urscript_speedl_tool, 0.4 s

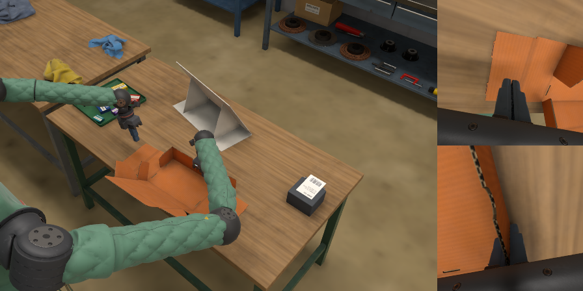R -49 1444 1245, 0 100 0, 61 0 79, 3. L -366 1377 1399, 22 96 -20, 76 -29 -58, 1. Base. Camera 2251, 1 71 70, 100 -1 0

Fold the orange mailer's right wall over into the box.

speedl(in_tool([0.000, 0.000, 0.000, 0.00, 0.00, 0.00]), a=5) # right
rq_move(255) # right
speedl(in_tool([-0.034, -0.101, -0.020, -0.17, 0.04, 0.02]), a=5) # left
rq_move(255) # left
set_base([0.000, 0.000, 0.000])
